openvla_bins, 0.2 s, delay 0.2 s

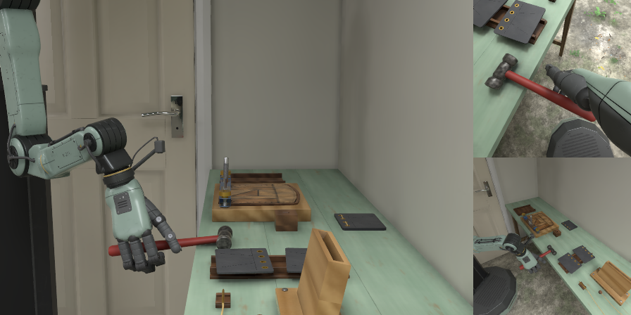R -165 190 1282, 34 66 67, 6 70 -71, 0, tips 79 115 95, 30 97 126, 6 102 133, -17 94 127. Base. Camera 1210, 0 -99 -16

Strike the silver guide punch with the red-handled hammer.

130 131 134 128 128 128 0 128 128 128 127 118 122 128 116 121 129 116 121 128 128 128
